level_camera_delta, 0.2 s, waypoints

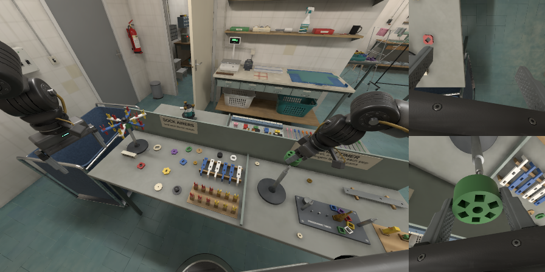R 384 466 360, -13 96 24, -86 1 -51, 59. L -391 353 279, 0 100 0, -51 0 -86, 110. Base. Camera 1622, 0 69 73, 100 0 0

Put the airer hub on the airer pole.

R492500498500499501490 L501499499500501500500 B500500499
